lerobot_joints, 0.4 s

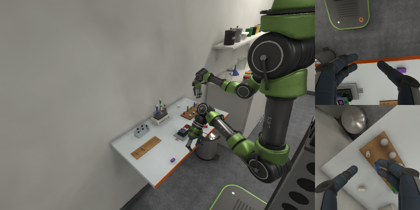R joints 6 23 77 -18 -64 -151, 661 -314 957, 0 0 -100, -85 53 0, 40, tips 0 -29 146, 12 28 146, -12 28 146. L joints -21 -17 118 -41 -106 -89, 347 187 930, 0 0 -100, 19 98 0, 40, tips 0 29 146, 12 -28 146, -12 -28 147. Torso joints 748. Base. Camera 6 739 1611, 64 -57 -51, -70 -71 -9
{"right_j1.pos": 5.7, "right_j2.pos": 22.8, "right_j3.pos": 77.2, "right_j4.pos": -18.4, "right_j5.pos": -64.0, "right_j6.pos": -151.2, "right_grip.pos": 32, "right_thumb_x.pos": 0.0, "right_thumb_y.pos": -29.2, "right_thumb_z.pos": 145.6, "right_index_x.pos": 11.5, "right_index_y.pos": 27.8, "right_index_z.pos": 146.3, "right_middle_x.pos": -11.5, "right_middle_y.pos": 27.7, "right_middle_z.pos": 146.4, "left_j1.pos": -21.3, "left_j2.pos": -16.5, "left_j3.pos": 118.2, "left_j4.pos": -40.9, "left_j5.pos": -105.5, "left_j6.pos": -89.5, "left_grip.pos": 32, "left_thumb_x.pos": 0.0, "left_thumb_y.pos": 29.2, "left_thumb_z.pos": 145.7, "left_index_x.pos": 11.5, "left_index_y.pos": -28.0, "left_index_z.pos": 146.3, "left_middle_x.pos": -11.5, "left_middle_y.pos": -28.4, "left_middle_z.pos": 147.0, "t1.pos": 748.1, "forward.pos": 0.0, "left.pos": 0.0, "turn_left.pos": 0.0}

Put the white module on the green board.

{"right_j1.pos": 5.7, "right_j2.pos": 22.8, "right_j3.pos": 77.2, "right_j4.pos": -18.4, "right_j5.pos": -64.1, "right_j6.pos": -151.2, "right_grip.pos": 32, "right_thumb_x.pos": 0.0, "right_thumb_y.pos": -29.5, "right_thumb_z.pos": 144.9, "right_index_x.pos": 11.5, "right_index_y.pos": 27.9, "right_index_z.pos": 146.3, "right_middle_x.pos": -11.5, "right_middle_y.pos": 27.9, "right_middle_z.pos": 146.3, "left_j1.pos": -21.3, "left_j2.pos": -16.5, "left_j3.pos": 118.1, "left_j4.pos": -40.9, "left_j5.pos": -105.5, "left_j6.pos": -89.5, "left_grip.pos": 32, "left_thumb_x.pos": 0.0, "left_thumb_y.pos": 29.5, "left_thumb_z.pos": 145.7, "left_index_x.pos": 11.5, "left_index_y.pos": -27.8, "left_index_z.pos": 146.0, "left_middle_x.pos": -11.5, "left_middle_y.pos": -28.3, "left_middle_z.pos": 147.1, "t1.pos": 748.1, "forward.pos": 44.5, "left.pos": 73.2, "turn_left.pos": -0.3}
